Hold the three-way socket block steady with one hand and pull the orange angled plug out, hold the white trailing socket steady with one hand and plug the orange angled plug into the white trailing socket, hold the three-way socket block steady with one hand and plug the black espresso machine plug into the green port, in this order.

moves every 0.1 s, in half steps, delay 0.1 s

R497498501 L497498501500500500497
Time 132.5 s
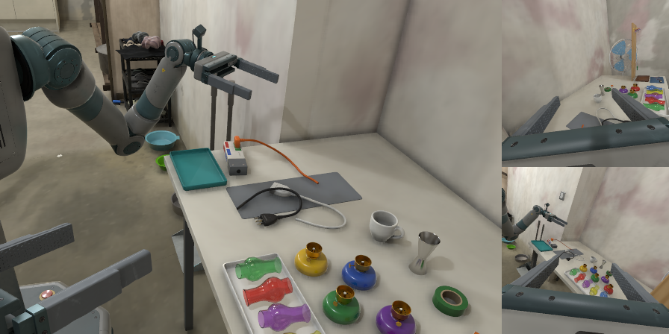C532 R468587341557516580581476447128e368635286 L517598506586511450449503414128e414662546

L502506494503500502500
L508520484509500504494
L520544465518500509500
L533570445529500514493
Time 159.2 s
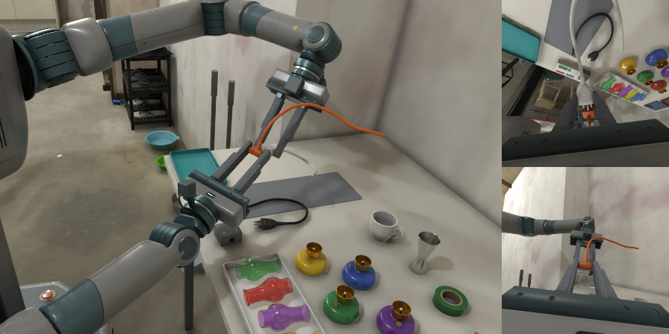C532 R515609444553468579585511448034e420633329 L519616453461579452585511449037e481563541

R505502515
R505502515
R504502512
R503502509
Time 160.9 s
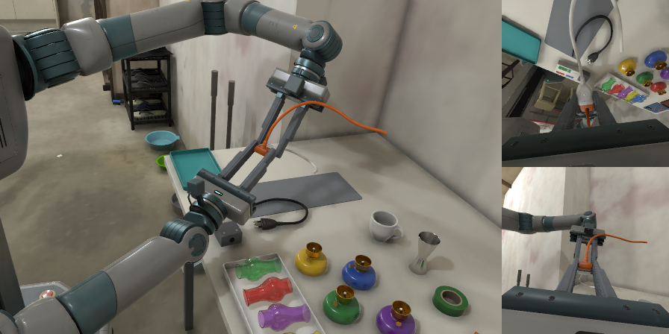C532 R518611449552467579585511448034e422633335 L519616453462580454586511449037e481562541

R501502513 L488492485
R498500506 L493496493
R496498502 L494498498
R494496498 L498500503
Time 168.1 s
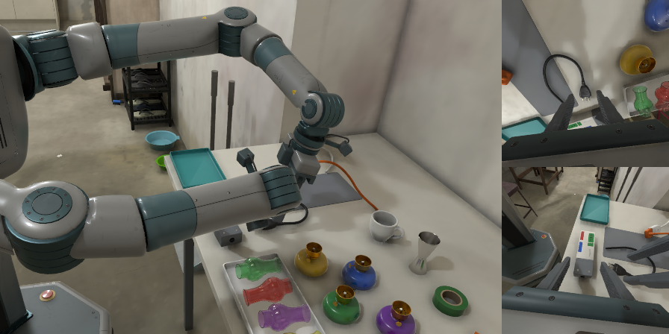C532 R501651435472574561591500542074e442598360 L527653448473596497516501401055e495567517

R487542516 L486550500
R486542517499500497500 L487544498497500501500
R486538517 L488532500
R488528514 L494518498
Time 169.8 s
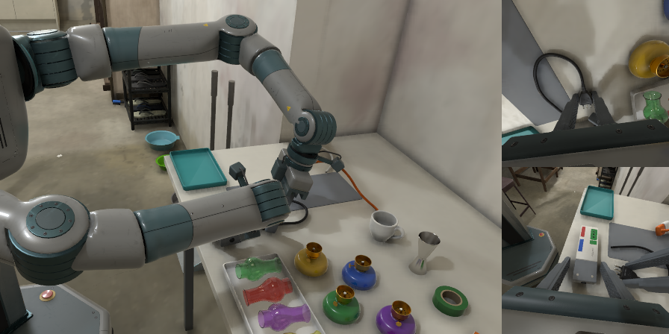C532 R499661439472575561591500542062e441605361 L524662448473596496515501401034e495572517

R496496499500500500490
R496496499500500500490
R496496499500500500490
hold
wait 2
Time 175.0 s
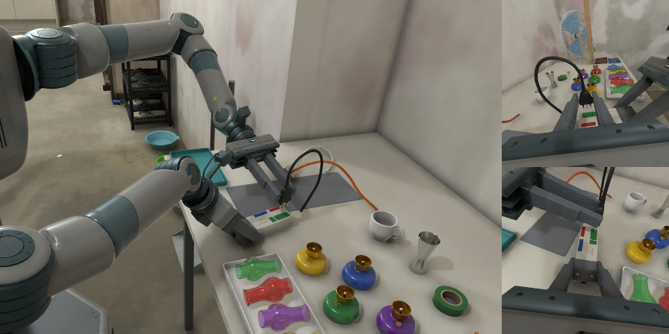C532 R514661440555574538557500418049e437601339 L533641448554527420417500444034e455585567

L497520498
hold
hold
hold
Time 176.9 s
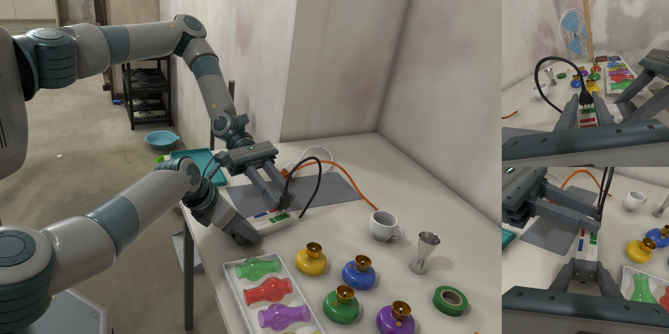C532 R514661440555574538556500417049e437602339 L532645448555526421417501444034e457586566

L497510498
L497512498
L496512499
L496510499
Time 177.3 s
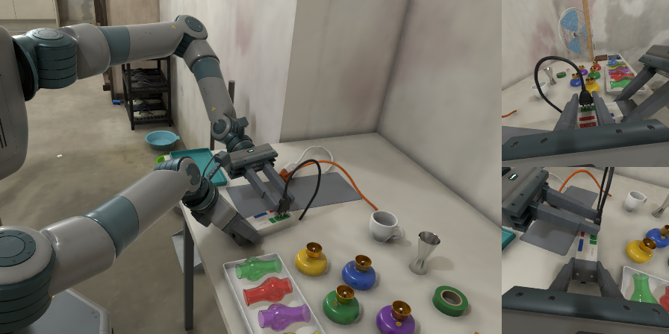C532 R514661440555574538556500417049e437602339 L532647447555526421417502444034e458586565

L496506499
hold
L498500499
hold
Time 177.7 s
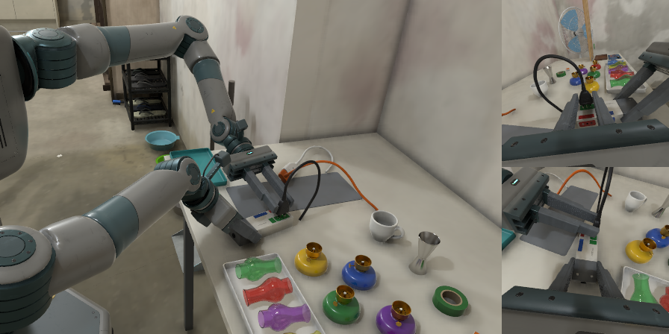C532 R514661440555574538557500418049e437602339 L532648448555526421417502444034e459586564

hold
hold
L498504499
L498510499
R498498499 L498514499
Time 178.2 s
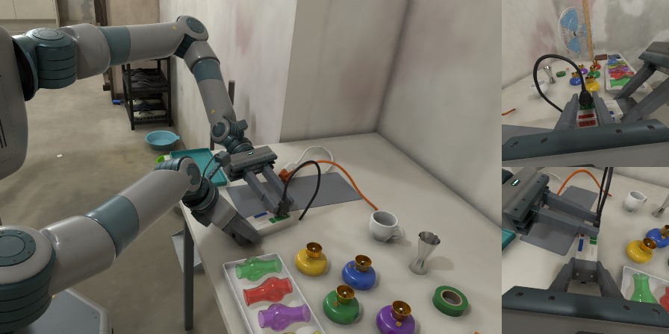C532 R514661440555574538556500417049e437602340 L532648448555526420417502444034e459587564

R498500499 L498518499
L498522499
R498502499 L498522499
L497522501e517500489
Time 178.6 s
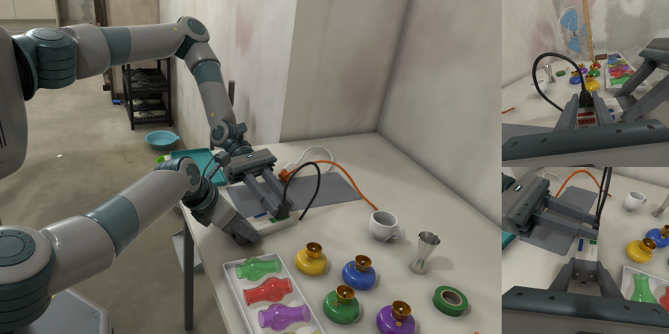C532 R514661440555574538556500417049e437602340 L532650447555525420417502444034e460587564

L497526501
R498504499 L498528499
L497532501
hold
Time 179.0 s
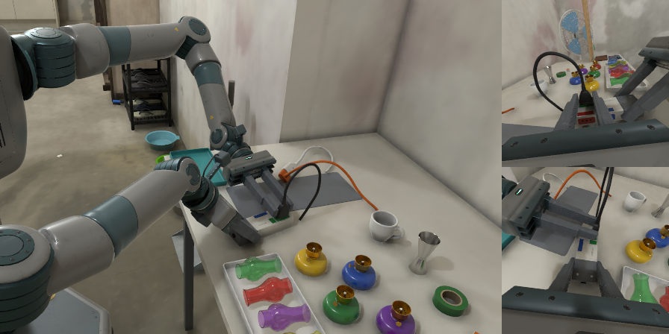C532 R514661440555574538556500417049e437602340 L532651447555523420418502443034e461587563

L497528501
L497514501507500504500
L497504501
L497498501
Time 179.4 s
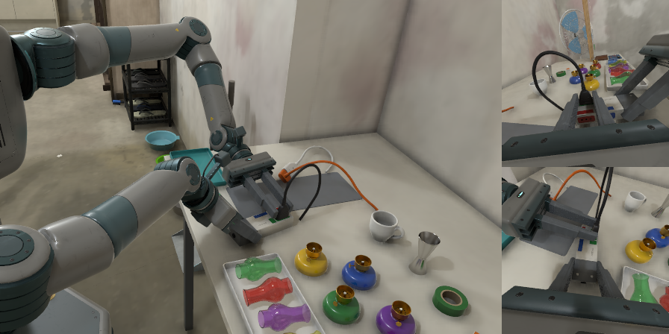C532 R514661440555574538556500417049e437602340 L532652447555524420418502443034e462587562

L497494501
L497492501
hold
hold
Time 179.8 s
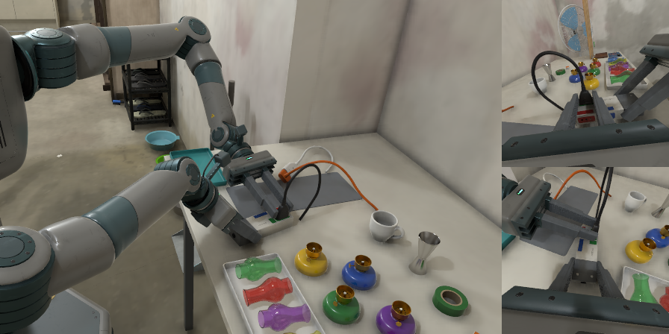C532 R514661440555574538557500418049e437602339 L532652447555527421418502443034e461587563

hold
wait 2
R497502498 L498496499
R497498498 L498498499500500500510
hold
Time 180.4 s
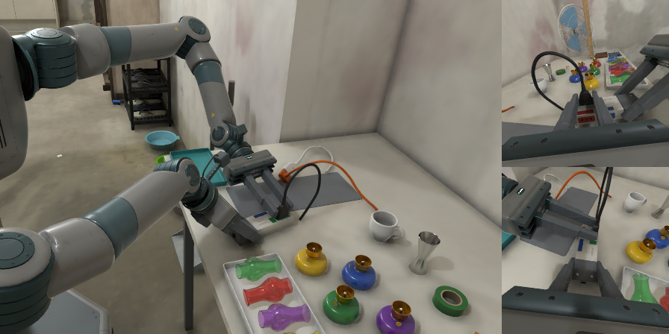C532 R514661440556574538557500418049e436602339 L532651448555527421418502443034e461586563

L496500499
hold
hold
L490494508
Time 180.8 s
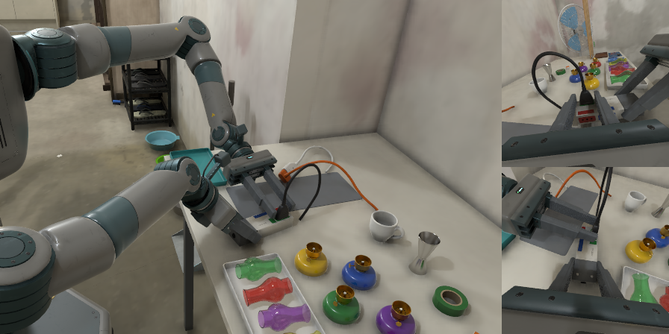C532 R514661439555574538556500417049e436602339 L532651448555527421418502443044e461586563

R498498499500500500522 L482488520500500500503
L469478540
L455466557500500500508
R494492498 L444448574
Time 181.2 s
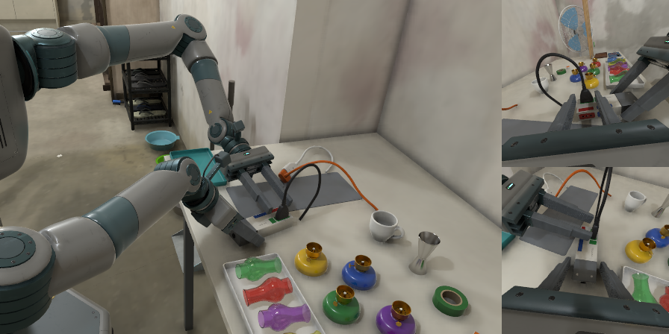C532 R514661439555574538556500417071e436602339 L530650451555527421418502443055e457586566

R489482495 L439434582498500499505
R482466488 L443434575
R473450482 L453442560e402488543
R465434477e496456469 L469462537e437492523
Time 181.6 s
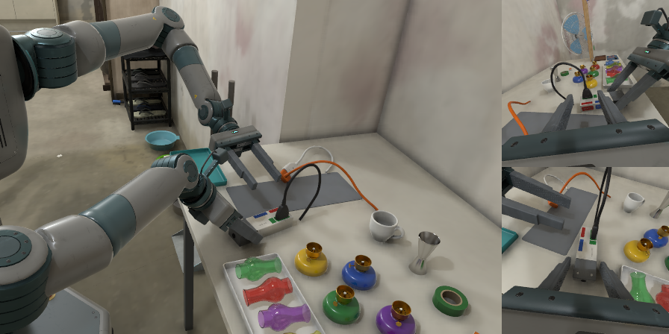C532 R512658438555574538556500417071e436601338 L521641464555526421418502443060e440584576

R458422473e494446462
R453412466e489440455
R448412466e486442452
R452422468e485448457
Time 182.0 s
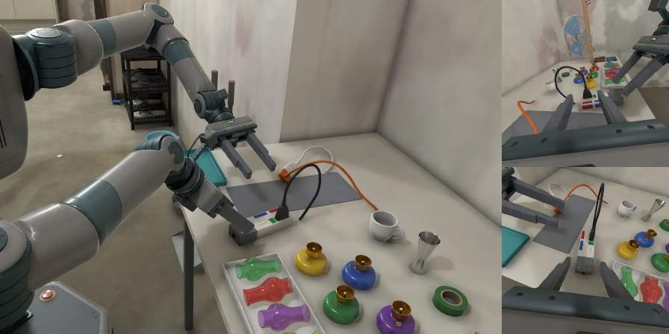C532 R506647434556574538556500417071e435593332 L519637467555526421418502443060e431583579

R460438476
R474462485
L498498499502500501500
hold
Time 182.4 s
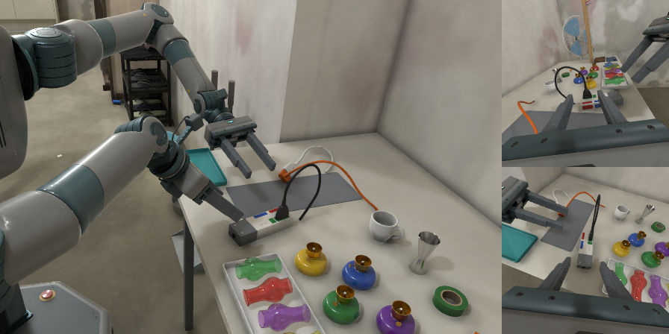C532 R501638431555574538556500417071e433586326 L519637467555526421418502443060e431583579

hold
hold
hold
L497498498
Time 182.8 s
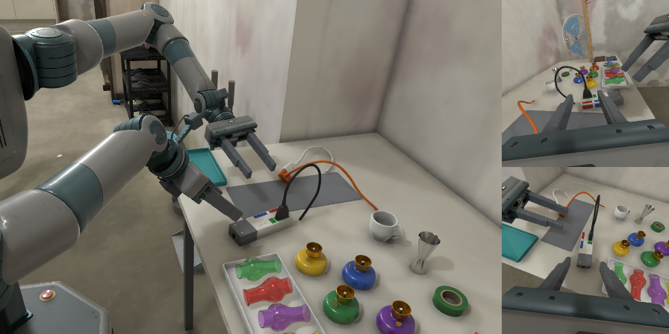C532 R500637430555574538556500417071e433586325 L519637467555527421418502443060e431582579

hold
hold
hold
hold
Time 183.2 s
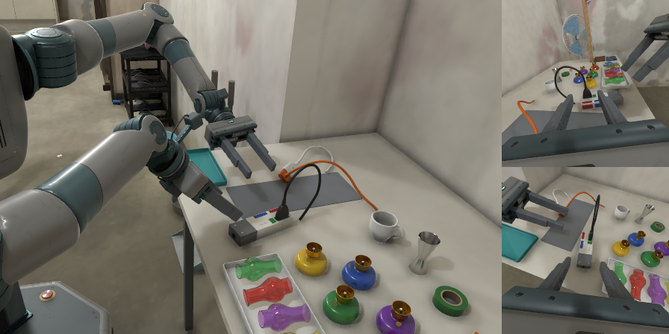C532 R500637430555574538556500417071e433586325 L519637467555527421418502443060e431583579

hold
hold
hold
hold
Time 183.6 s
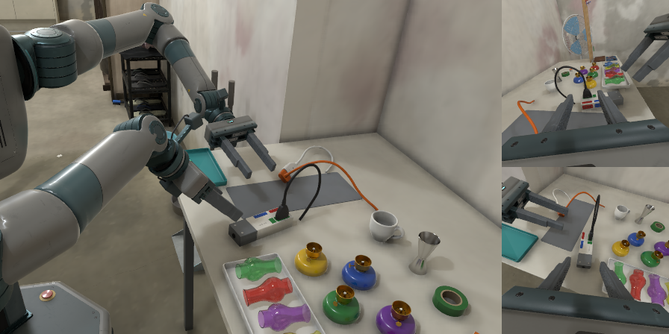C532 R500637430555574538556500417071e433586325 L519637467555527421418502443060e431583579

done
